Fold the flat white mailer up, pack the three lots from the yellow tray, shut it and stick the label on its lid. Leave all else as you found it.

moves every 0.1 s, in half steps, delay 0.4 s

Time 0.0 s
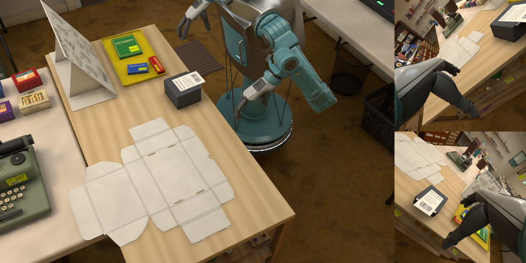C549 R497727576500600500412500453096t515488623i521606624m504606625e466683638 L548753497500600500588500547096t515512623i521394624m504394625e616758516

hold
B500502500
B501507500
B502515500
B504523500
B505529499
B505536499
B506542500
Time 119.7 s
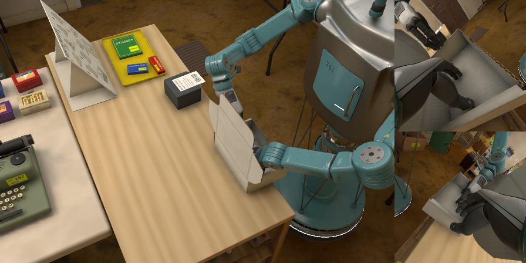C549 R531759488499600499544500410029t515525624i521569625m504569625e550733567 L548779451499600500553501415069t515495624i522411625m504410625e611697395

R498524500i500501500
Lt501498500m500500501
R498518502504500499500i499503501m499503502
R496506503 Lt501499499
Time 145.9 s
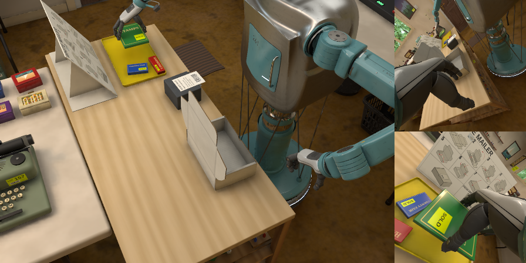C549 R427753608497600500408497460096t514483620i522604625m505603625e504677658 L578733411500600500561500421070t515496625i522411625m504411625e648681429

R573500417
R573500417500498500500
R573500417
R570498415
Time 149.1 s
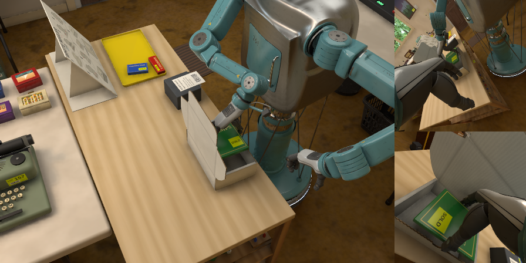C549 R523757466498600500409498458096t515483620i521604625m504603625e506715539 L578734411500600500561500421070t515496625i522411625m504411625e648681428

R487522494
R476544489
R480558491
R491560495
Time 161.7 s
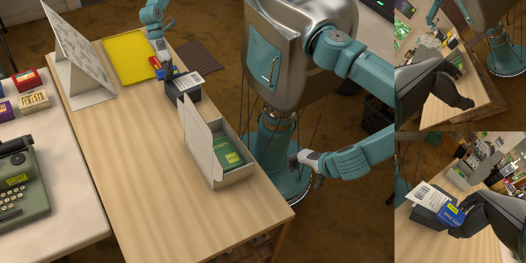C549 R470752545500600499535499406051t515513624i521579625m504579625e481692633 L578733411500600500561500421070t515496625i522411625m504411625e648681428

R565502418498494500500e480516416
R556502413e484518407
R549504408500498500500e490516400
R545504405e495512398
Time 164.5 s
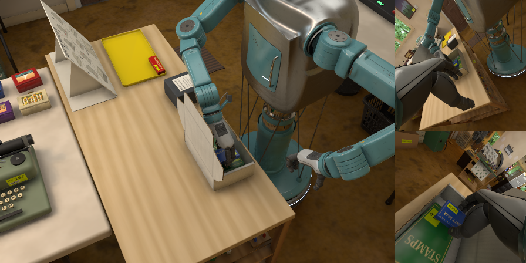C549 R522766455500600500544499410051t515513624i521579625m504579625e494707545 L578733411500600500561500421070t515496625i522411625m504411625e648681428

hold
R500502500
hold
R500502500500498500500t501516498i499490499m500494499
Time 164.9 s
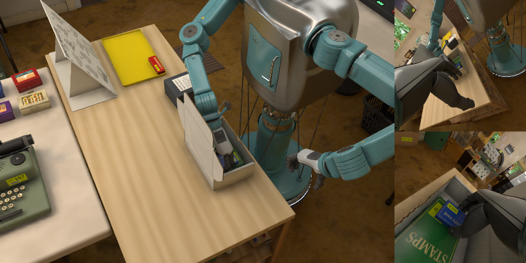C549 R522774455500600500544499410051t515513624i521579625m504579625e497712545 L578733411500600500561500421070t515496625i522411625m504411625e648681429

Rt500505500i500497500m500498500
R500502500500500500500t500499500i500501500m500501500
Rt500499500i500501500
Rt500499500i500502500m500502500
Rt500498500i500502500m500503500
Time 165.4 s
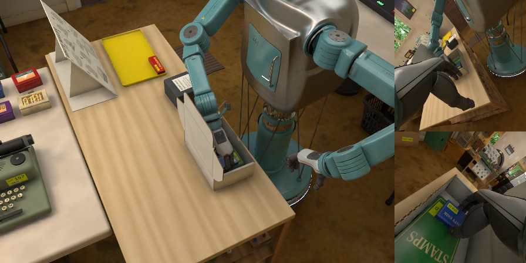C549 R522775455500600499545499411051t515513624i521579625m504579625e497712545 L578733411500600500561500421070t515496625i522411625m504411625e648681429

Rt500496500i500505500m500505500
Rt500497500i500504500
Rm500502500
hold
hold
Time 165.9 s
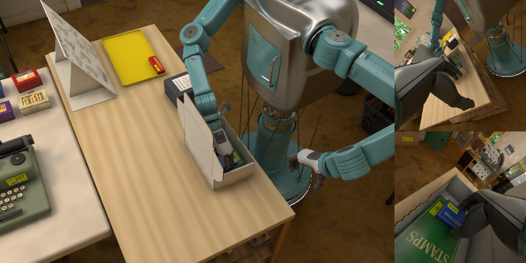C549 R522775455500600499544499410057t515510625i521582625m504582626e497712545 L578733411500600500561500421070t515496625i522411625m504411625e648681428

hold
R500482500t500501500
R500464500
R500450500e482470501
R502442500e480464499
R504436501e480464501
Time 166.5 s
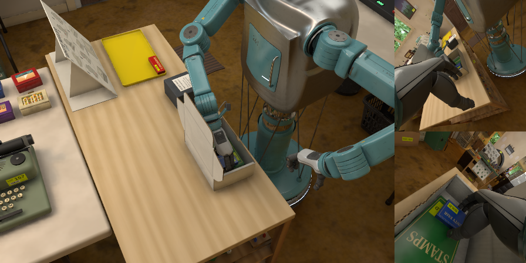C549 R522775455500600499544499410062t515508625i521585625m504585625e497712545 L578733411500600500561500421070t515496625i522411625m504411625e648681429

R505436503e482466503
R502458502
hold
hold
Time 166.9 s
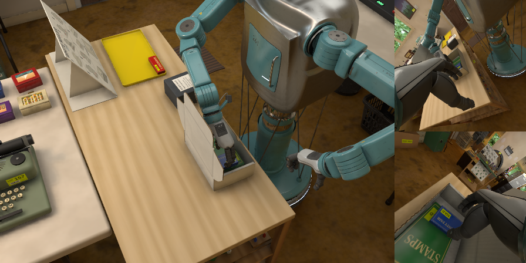C549 R522764455500600499544499410062t515508625i521585625m504585625e494706545 L578733411500600500561500421070t515496625i522411625m504411625e648681429

R500500500
R497500508500502500500
R472498546502514500500t501504500i500497500m500498500
R444498587504526499500t500501500i500499500m500499500
R433500607504534497500t500504500i500497500m500498500
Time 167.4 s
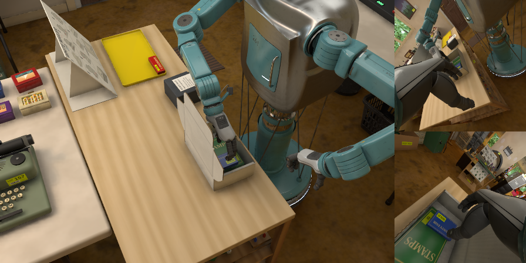C549 R523756455500600499544499410062t515508625i521585625m504585625e491702545 L578733411500600500561500421070t515496625i522411625m504411625e648681429

R433504611504540497500t500499500i500501500m500500499
R435506611506542497500m500501500e454500614
R435508611506542497500m500501500e466498612
R435508611506540499500
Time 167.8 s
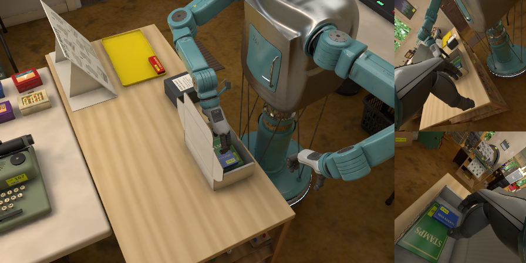C549 R517756465500600500535500406058t515510625i521584625m504584626e484701555 L578734411500600500561500421070t515496625i522411625m504411625e648681428

R434508613508540499500
R433506611508542497500
R433506611506542497500
R435506611506540499500e512484609
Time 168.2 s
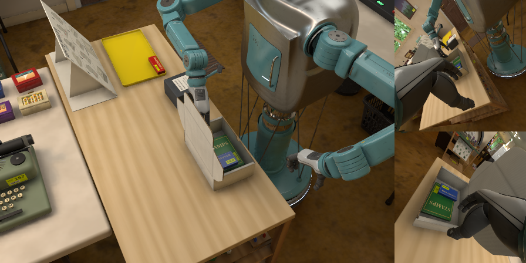C549 R503757489502600502506502400059t515510625i521584625m504585625e474702579 L578733411500600500561500421070t515496625i522411625m504411625e648681429

R435506611506540499500e517478605
R435506609506542499500e525478601
R435506611506542499500
R433504611506540499500
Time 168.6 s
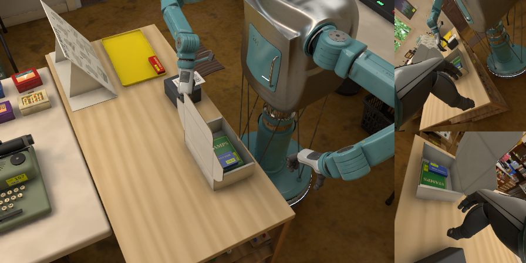C549 R489758513505600505475506403060t515510625i521584625m504585625e473702605 L578733411500600500561500421070t515496625i522411625m504411625e648681429

R433506611506540497500
R435508609506540497500
R437508610506540499500
R442512614506536499500
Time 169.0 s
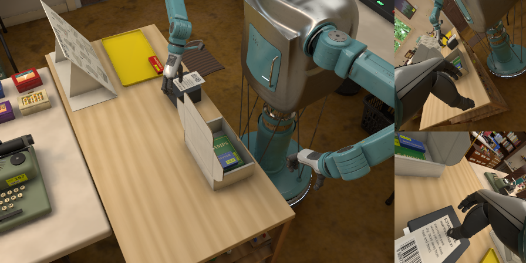C549 R476759537508600506447509416060t515510625i521584625m504585625e479697627 L578733411500600500561500421070t515496625i522411625m504411625e648681429

R446518615504532499500
R450522616504530499500
R455520610504526499500
R474512569502516500500
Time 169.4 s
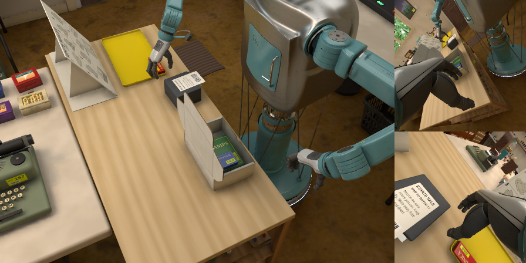C549 R462761561512599507424513436060t515510625i521584625m504585625e489692644 L578733411500600500561500421070t515496625i522411625m504411625e648681429

R489504524
hold
hold
R498524500500498500500
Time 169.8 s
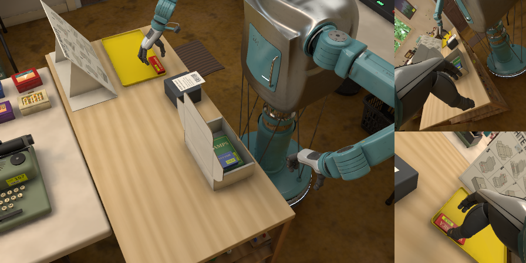C549 R452765586514599507412516455060t515510625i521584625m504585625e499686654 L578733411500600500561500421070t515496625i522411625m504411625e648681429

R496546503500496502500
R496548503
R498538502
R500528500500498500500
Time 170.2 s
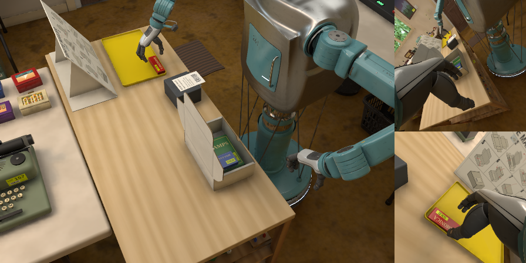C549 R451765589514599507411516457060t515510625i521584625m504585625e500686655 L578733411500600500561500421070t515496625i522411625m504411625e648681428

R500520500
R500510500
R500504500
hold
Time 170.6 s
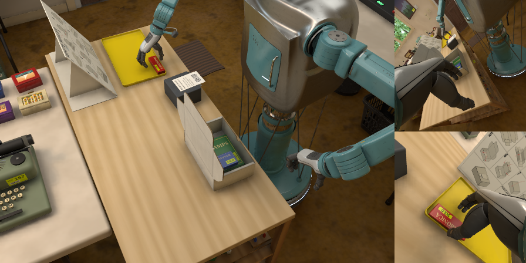C549 R450774589513599507412515455060t515510625i521584625m504585625e498689653 L578733411500600500561500421070t515496625i522411625m504411625e648681428

hold
R500498500498500502500
R498496498497500507500
R491494495495500509500
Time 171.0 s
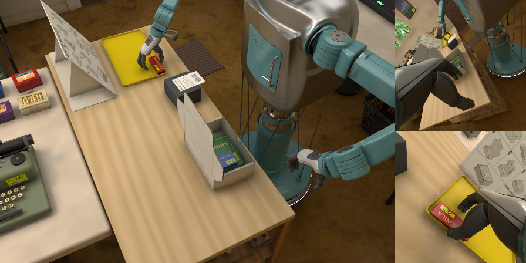C549 R450777589513599507412515455060t515509625i521584625m504585625e497690652 L578733411500600500561500421070t515496625i522411625m504411625e648681428

R487494492495500509500
R485496492495500509500
R485496492495500509500
R491496495497500507500
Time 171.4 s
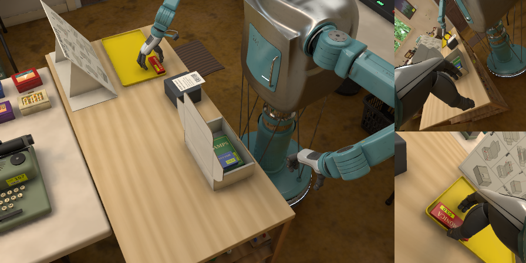C549 R449777589510599506412512454060t515509625i521584625m504585625e498690652 L578733411500600500561500421070t515496625i522411625m504411625e648681428

hold
R500500500
hold
R500502500
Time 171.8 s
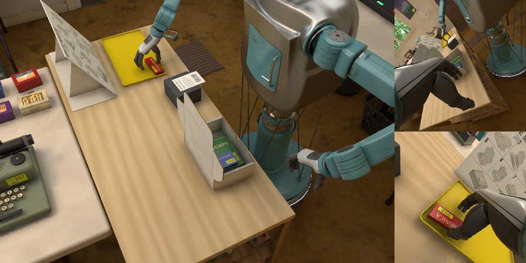C549 R446776587504600502411504454060t515509625i521584625m504585625e498690652 L578733411500600500561500421070t515496625i522411625m504411625e648681428

R502506500498496502500
R504508497497492505500
R504510497497490507500
R504510497497490505500
R504506499498494502500
hold
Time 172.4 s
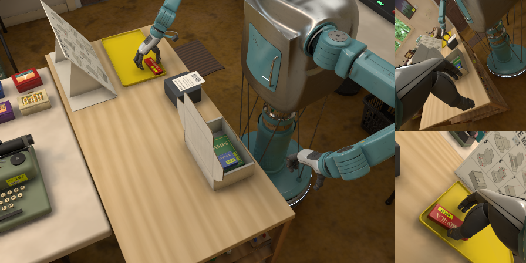C549 R446776587503600502412503453060t515509625i521584625m504585625e498690652 L578733411500600500561500421070t515496625i522411625m504411625e648681429

R500500500
hold
Rt500502500i500497500m500497500
Rt500505500i500495500m500495500
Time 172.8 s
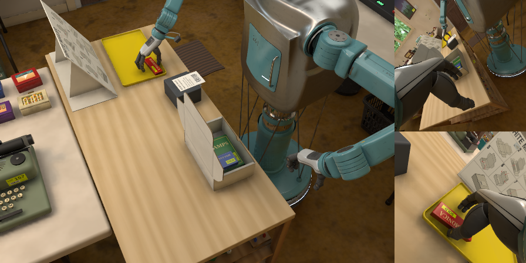C549 R447778587499600500415499447060t515509625i521584625m504585625e499691653 L578733411500600500561500421070t515496625i522411625m504411625e648681428

Ri500495500m500495500
Rt500504500i500495500m500495500
Rt500504500i500495500m500495500
Rt500504500i500495500m500495500
Rt500504500i500495500m500495500
Rt500504500i500495500m500495500
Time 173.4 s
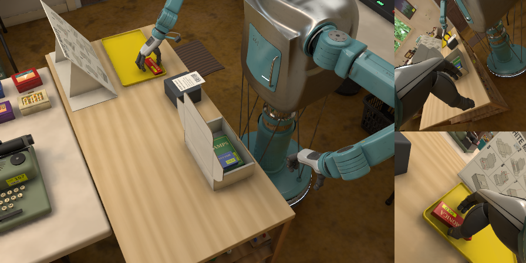C549 R447778587499600500415499447053t515512625i521580625m504580625e499691653 L578733411500600500561500421070t515496625i522411625m504411625e648681429

Rt500505500i500495500m500495500
Rt500505500i500495500m500495500
Rt500505500i500495500m500495500
Rt500501500i500495500m500498500
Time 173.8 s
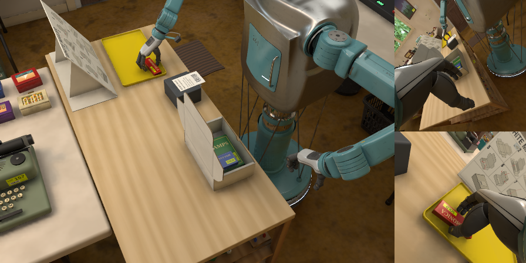C549 R447778587499600500415499447043t515516625i521574625m504574625e499691653 L578733411500600500561500421070t515496625i522411625m504411625e648681429

Rt500506499i500497499m500499499
Rt501514497i500494498m500497498
Rt502521495i500490497m500494498
Rt502521495i500488497
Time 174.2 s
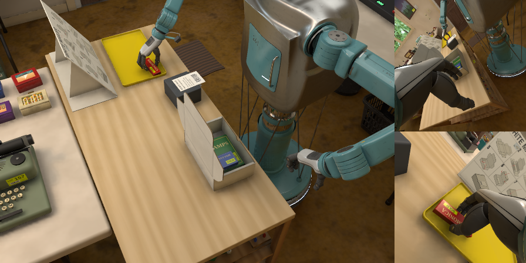C549 R447778587499600500415499447033t515520625i521568626m504568626e499691653 L578733411500600500561500421070t515496625i522411625m504411625e648681429

Ri499487496m500492498
hold
hold
R500498500
R500494500
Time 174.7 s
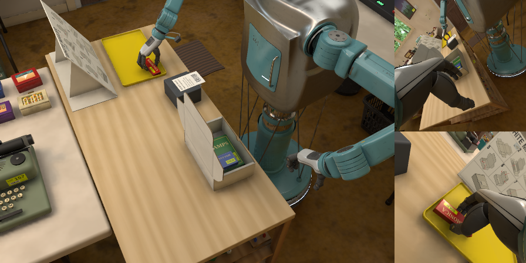C549 R447778587499600500415499447031t515522624i521568625m504569625e499691653 L578733411500600500561500421070t515496625i522411625m504411625e648681428

R500488500
R500484500
hold
hold
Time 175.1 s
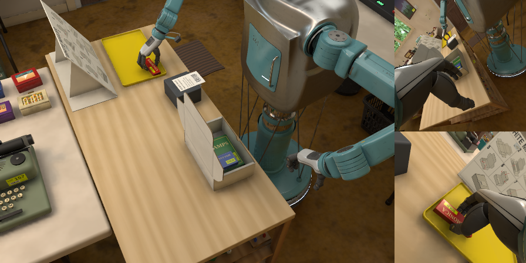C549 R447778587499600500415499447031t515522624i520567625m504568625e499691653 L578733411500600500561500421070t515496625i522411625m504411625e648681429

hold
R500458500
R502418498
R505402493500496500500
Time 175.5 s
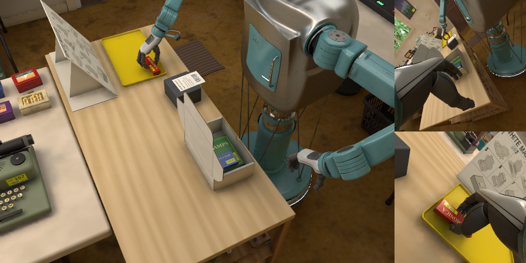C549 R447775587499600500415499448031t515522624i520567625m504568625e499689653 L578733411500600500561500421070t515496625i522411625m504411625e648681429

R512408484500488500500t501521495
R525432466500478500500
R539462450500468500500
R544484441500462500500
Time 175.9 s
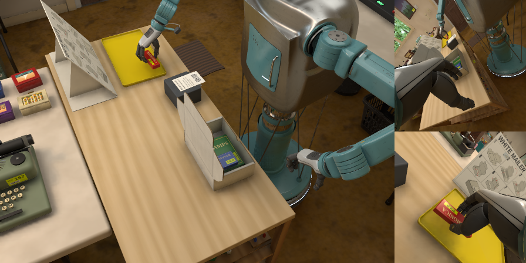C549 R447764586499600500415499447031t515522624i520567625m504568625e501686656 L578733411500600500561500421070t515496625i522411625m504411625e648681428

R544496441500460498500
R544500441500460498500
R544500441500462500500e473510480
R544500439500462500500
